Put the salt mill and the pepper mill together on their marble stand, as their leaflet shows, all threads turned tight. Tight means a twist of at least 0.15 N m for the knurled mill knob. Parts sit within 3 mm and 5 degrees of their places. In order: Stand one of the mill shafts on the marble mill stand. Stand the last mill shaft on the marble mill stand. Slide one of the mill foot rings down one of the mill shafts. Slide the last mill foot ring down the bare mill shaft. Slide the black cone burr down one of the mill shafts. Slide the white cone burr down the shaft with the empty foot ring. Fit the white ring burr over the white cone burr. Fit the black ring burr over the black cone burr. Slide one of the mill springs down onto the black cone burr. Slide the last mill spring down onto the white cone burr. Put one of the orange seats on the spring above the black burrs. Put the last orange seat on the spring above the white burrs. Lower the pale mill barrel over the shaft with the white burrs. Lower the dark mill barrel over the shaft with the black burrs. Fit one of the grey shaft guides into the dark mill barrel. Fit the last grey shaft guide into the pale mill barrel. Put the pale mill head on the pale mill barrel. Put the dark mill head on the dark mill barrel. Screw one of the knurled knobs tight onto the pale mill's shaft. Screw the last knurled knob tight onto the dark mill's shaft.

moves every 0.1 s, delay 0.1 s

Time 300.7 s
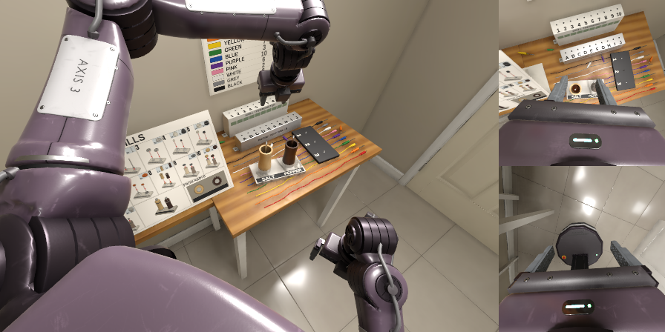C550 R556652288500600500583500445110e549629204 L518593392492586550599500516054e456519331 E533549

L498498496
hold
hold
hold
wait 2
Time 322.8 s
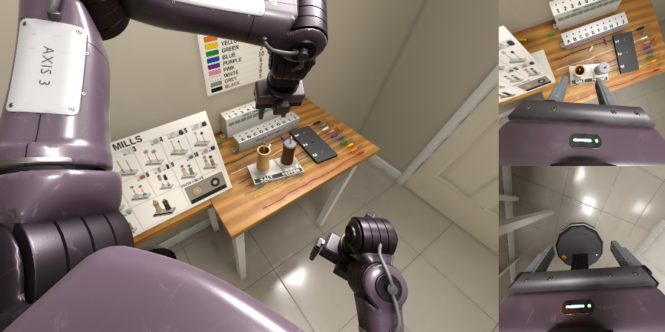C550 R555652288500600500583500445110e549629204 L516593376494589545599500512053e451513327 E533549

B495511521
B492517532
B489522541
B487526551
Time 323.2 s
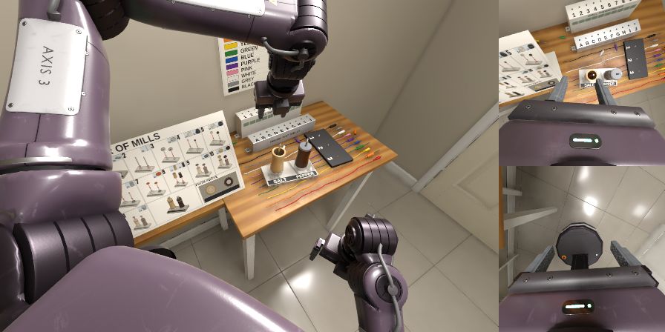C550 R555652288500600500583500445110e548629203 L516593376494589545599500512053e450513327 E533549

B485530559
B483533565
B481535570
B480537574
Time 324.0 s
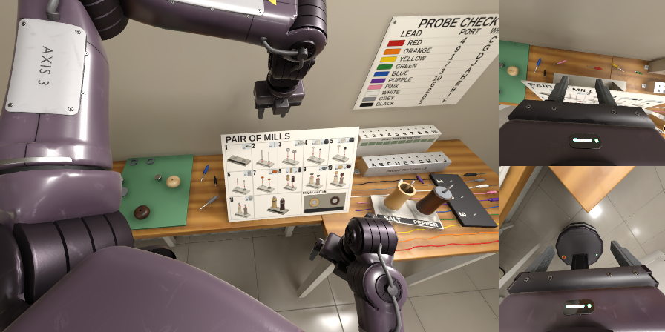C550 R555652288500600500583500445110e550629203 L516593375495589545599500512053e451513327 E533549

B482535570
B483533565
B485529557
B487524549
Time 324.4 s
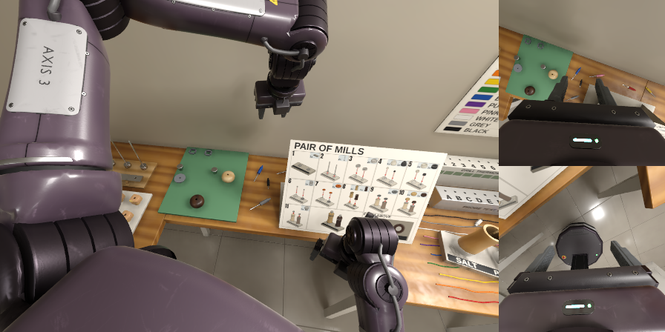C550 R556652288500600500583500445110e550629203 L517593375495589545599500512053e452513327 E533549

B490520540
B493515530
B496510519
B498505509
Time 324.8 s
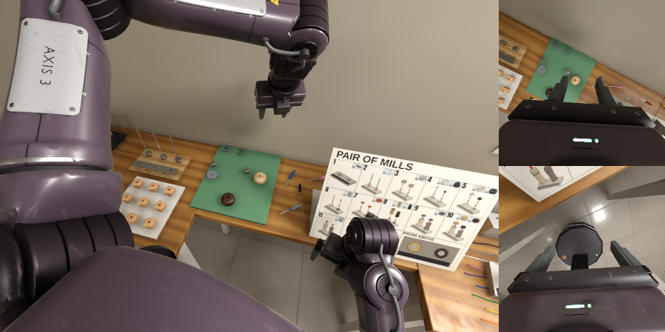C550 R556652288500600500583500445110e550629203 L517593376495589545599500512053e453513327 E533549

hold
hold
hold
hold
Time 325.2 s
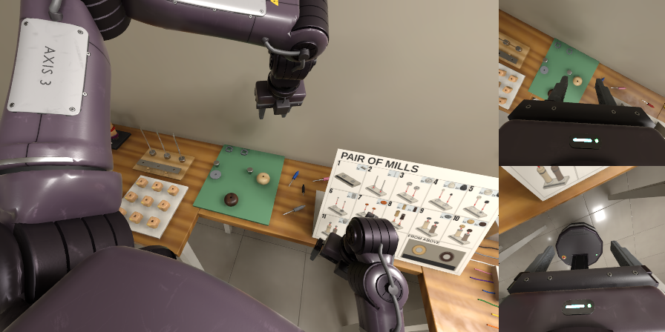C550 R555652288500600500583500445110e549629204 L516593376494589545599500512053e451513328 E533549

hold
hold
hold
hold
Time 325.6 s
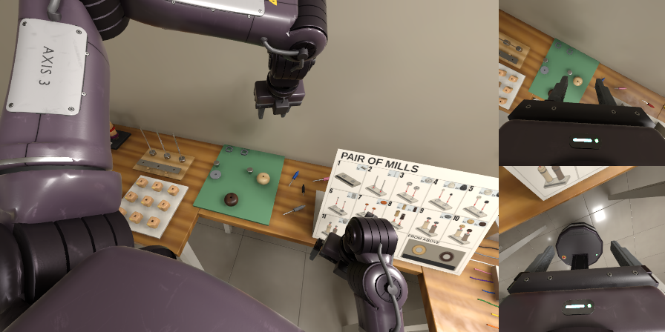C550 R556652288500600500583500445110e549629204 L516593376495589545599500512053e451513327 E533549

L499503503
L496508510
L492516520
L489523527
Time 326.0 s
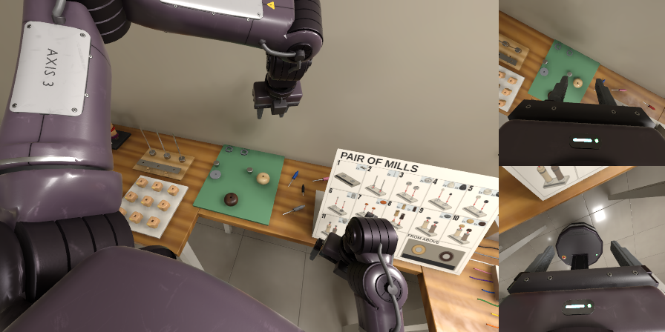C550 R556652288500600500583500445110e549629204 L515597381494589545599500512053e451515329 E533549

L486528531500501500500
L483531532e493525512
L480533528e489532513
L477536524501501499500e484536512
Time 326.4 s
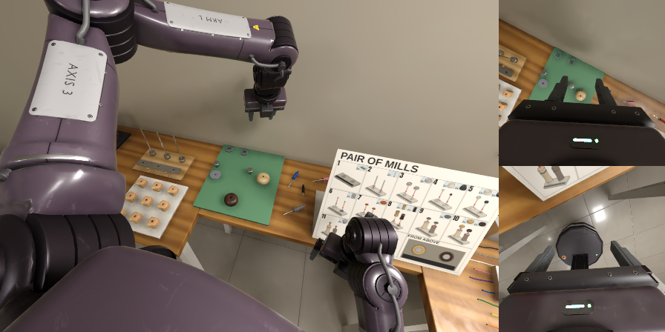C550 R555652288500600500583500445110e549629203 L507611395495589545599500511053e447526334 E533549

L474537517e481535509
L471537510500501500500e479533505
L469537502e475527500
L468536495501501500500e474521497
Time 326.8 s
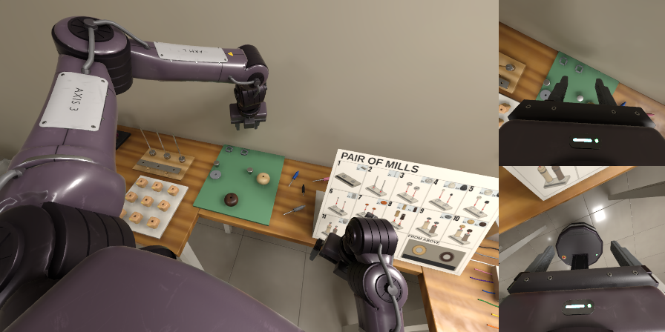C550 R556652288500600500583500445110e549629203 L495628401495589545600500510053e437540336 E533549

L468534487e470523494
L467532480
L467530476500501500500
L469528474
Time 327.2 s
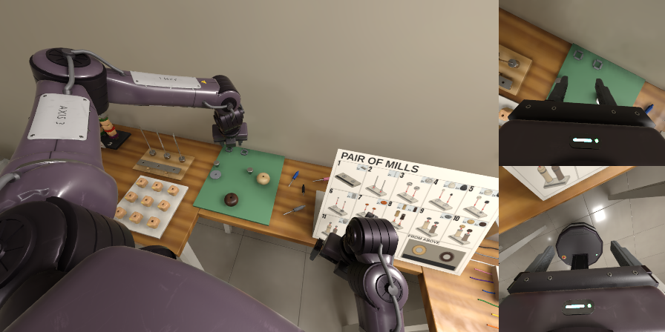C550 R556652288500600500583500445110e550629203 L480643394496589545600500509053e423548332 E533549

L472524474e472515484
L476520476
L481515482
L487510487
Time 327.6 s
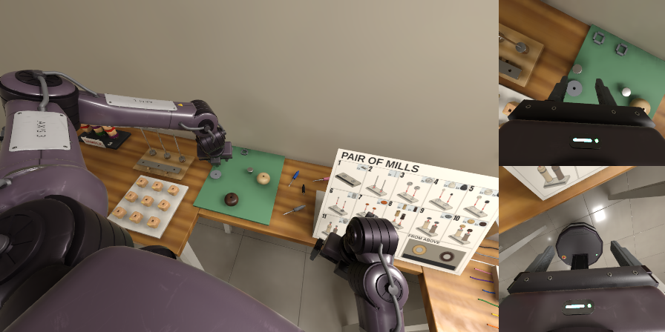C550 R556651288500600500583500445110e550629204 L470652384496589545600500508053e413553326 E533549

L492506491
L497503494
hold
hold
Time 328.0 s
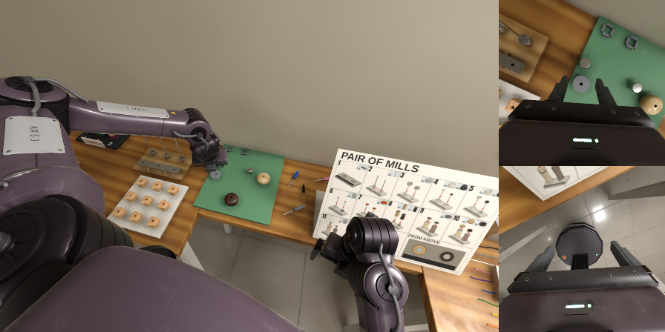C550 R556651288500600500583500445110e550629204 L467655382496589545600500508053e410554324 E533549

L500499499
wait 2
L500504499
L501510499500501500500
L501516499
L501520498
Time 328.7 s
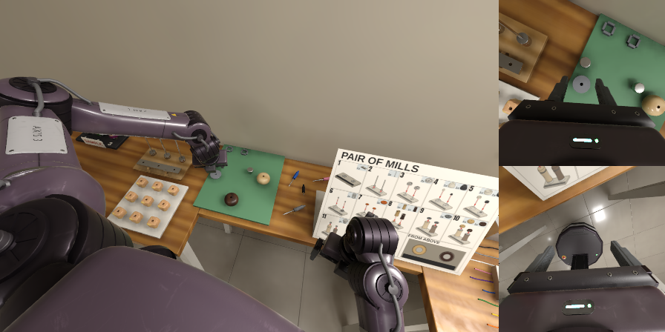C550 R556651288500600500583500445110e550629204 L467658382496589545600500507053e412555325 E533549

L500519498e507509504
L500513499500500500483
L500508499
L501504498501500499500
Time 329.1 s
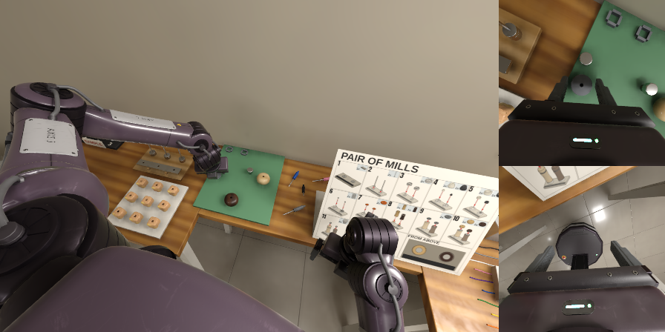C550 R556652288500600500583500445110e550629203 L467666382496589545600500508053e414558327 E533549

hold
L500499498500500500500
hold
hold
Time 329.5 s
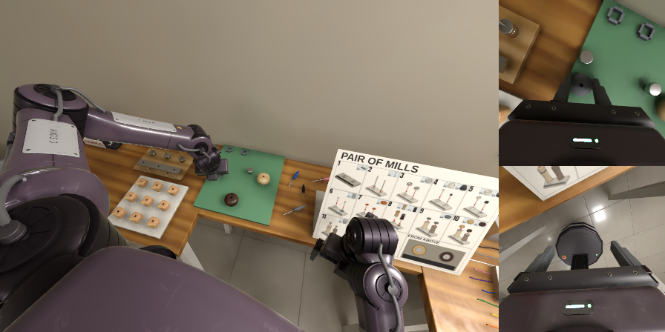C550 R556652288500600500583500445110e550629203 L467667382497589545600500508040e414558327 E533549

hold
hold
L500491499
L501483500
L503475503
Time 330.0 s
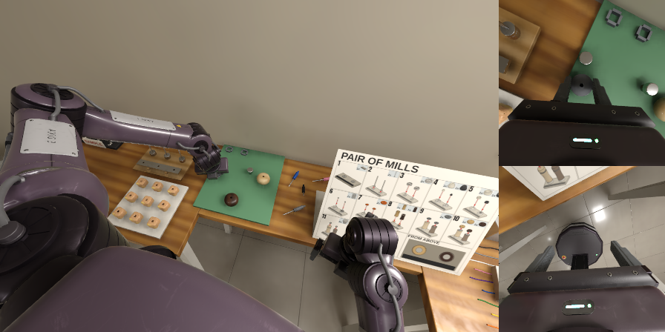C550 R556652288500600500583500445110e550629203 L468664382497589545600500507040e413557326 E533549

L507469508
L515467518500501500500
L521467527500502500500
L525465531500502501500
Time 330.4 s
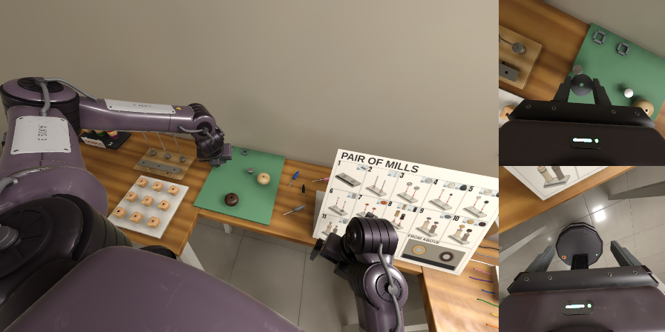C550 R556652288500600500583500445110e550629204 L473650390498589545600499506040e415554328 E533549

L526463529500502501500e527488516
L526460524500502500500e525486513
L525457519501502500500e522487510
L525454511501502500500e520486508
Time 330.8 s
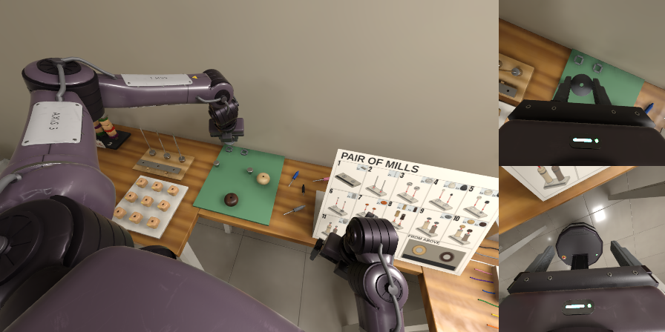C550 R556652288500600500583500445110e549629203 L485633402499589545600500503040e425548333 E533549

L524452502500502500500e517483505
L521452491500502500500
L518454480500502500500
L515456471500502500500e504477497
